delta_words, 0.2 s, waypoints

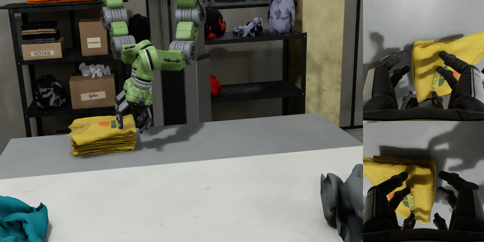R -230 536 1862, -31 95 -9, 93 32 16, 59, tips 18 -38 146, 18 37 146, -18 38 146, -18 -37 146. L -207 536 1724, -32 95 1, -94 -32 -16, 59, tips 18 38 146, 18 -37 146, -18 -37 146, -18 37 147. Base. Camera 628, -1 29 96, 100 5 0

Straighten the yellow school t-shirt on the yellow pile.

R right 6 up 2 away 1 tipright 1 open 1t500500500i500500500m500500500r500500500 L right 5 up 3 away 1 tipright 1 open 1t500500500i500500500m500500500r500501500 B500500500
